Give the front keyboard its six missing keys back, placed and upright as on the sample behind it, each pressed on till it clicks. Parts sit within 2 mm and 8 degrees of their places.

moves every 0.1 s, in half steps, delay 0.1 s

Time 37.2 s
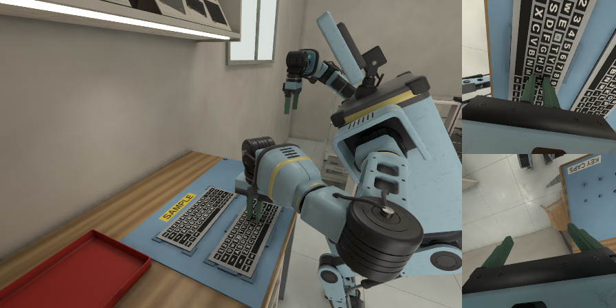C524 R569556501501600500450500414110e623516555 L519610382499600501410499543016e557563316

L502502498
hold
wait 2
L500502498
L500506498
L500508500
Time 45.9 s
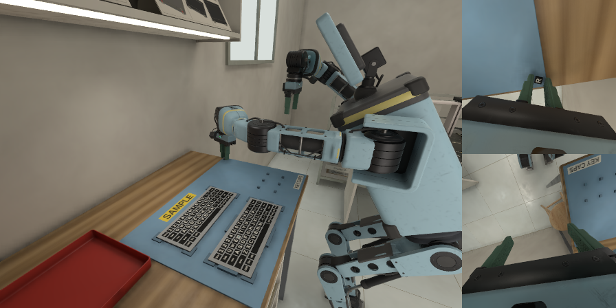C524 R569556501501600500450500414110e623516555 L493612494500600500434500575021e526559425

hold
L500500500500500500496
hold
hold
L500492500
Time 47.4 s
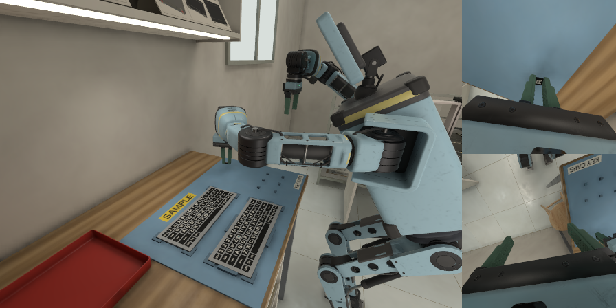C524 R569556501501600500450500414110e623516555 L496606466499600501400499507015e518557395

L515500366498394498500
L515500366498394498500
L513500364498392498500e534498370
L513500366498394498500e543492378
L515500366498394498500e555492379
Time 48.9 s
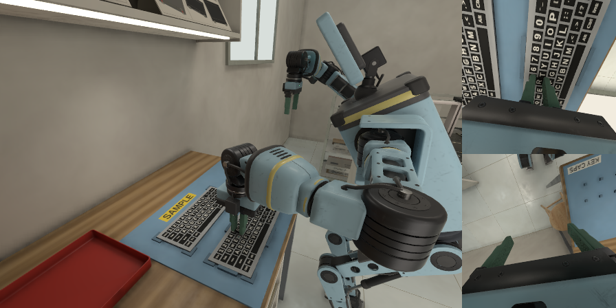C524 R569556501501600500450500414110e623516555 L506610367500600501588501453015e561555313

L502504492498494500500
hold
hold
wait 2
L500502502
L502504502
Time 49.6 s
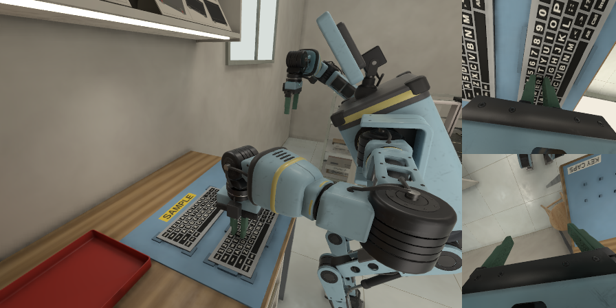C524 R569556501501600500450500414110e623516555 L506610365500600500591500458015e563554312

L502506502
hold
L500502500500502500500
L500502500500502500504
hold
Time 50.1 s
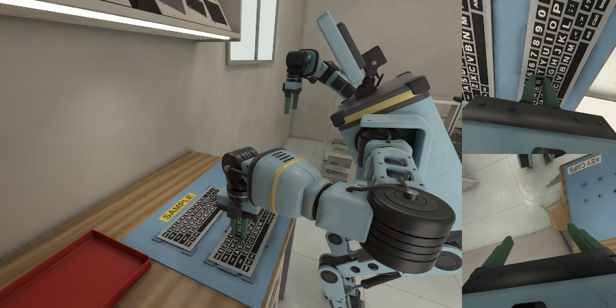C524 R569556501501600500450500414110e623516555 L506611366500600500590500457015e563555312

hold
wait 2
L500496500
L500494500500500500488
hold
hold
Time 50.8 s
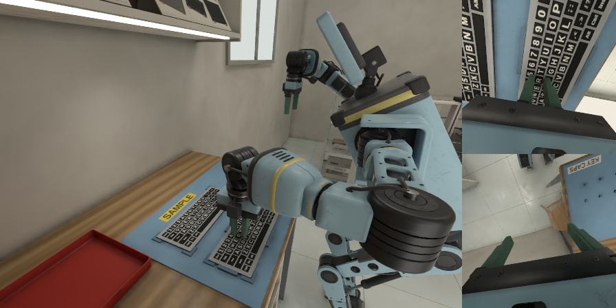C524 R569556501501600500450500414110e623516555 L506611366500600500590500457016e563554312

hold
hold
L500504500
L500510500
L500516500
L500520500
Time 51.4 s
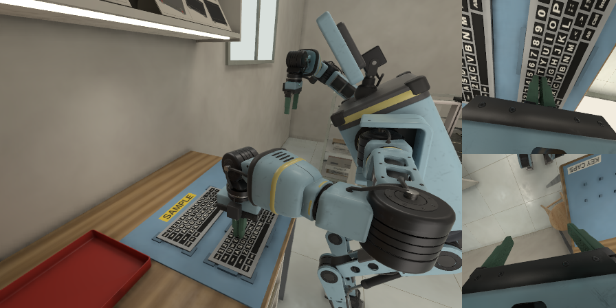C524 R569556501501600500450500414110e623516555 L506611366500600500590500457005e563554312

L500520500
L500520500
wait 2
L500506500
L500492500500500498540
L498470498500500498540
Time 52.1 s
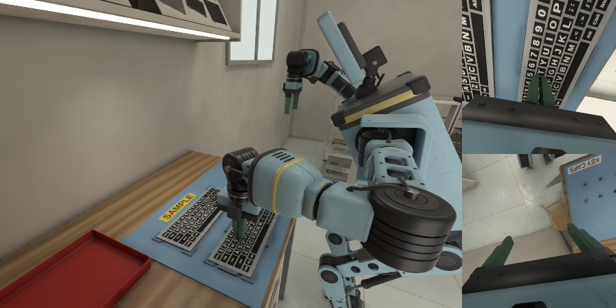C524 R569556501501600500450500414110e623516555 L506612366499600500590500457005e562554312

L495448493500500500540
L492436488500500500539
L489434483
L488442481500500500500
L490452481
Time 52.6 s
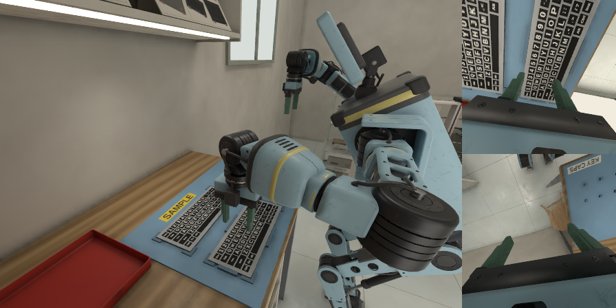C524 R569556501501600500450500414110e623516555 L505598363500600500590500457060e562554313

L492468488
L495482493
hold
L498498500
hold
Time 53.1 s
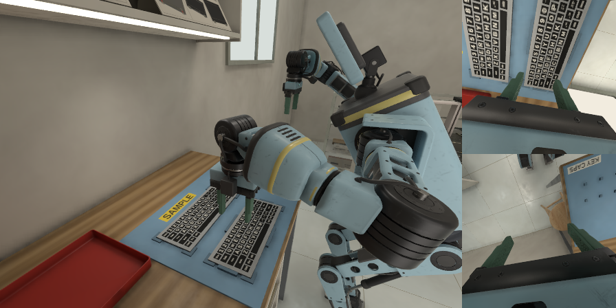C524 R569556501501600500450500414110e623516555 L503591360500600500590500457060e562553313

hold
hold
hold
hold
hold
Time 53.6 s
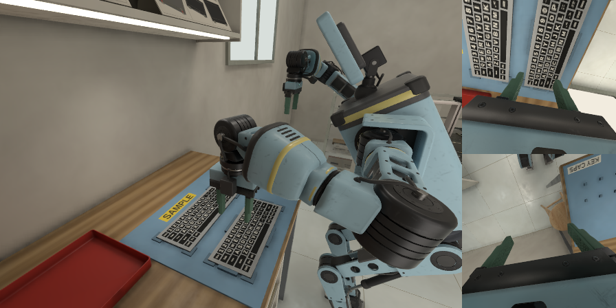C524 R569556501501600500450500414110e623516555 L503590360500600500590500457060e561553313

hold
hold
hold
hold
hold
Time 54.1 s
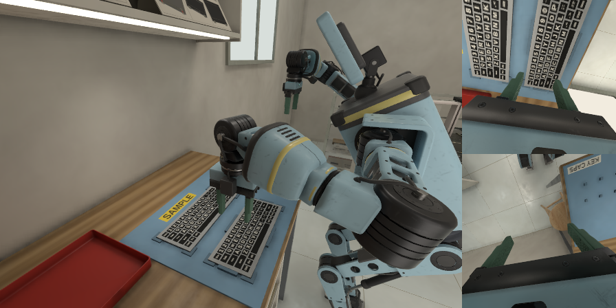C524 R569556501501600500450500414110e623516555 L503591360500600500590500457060e561553313

done
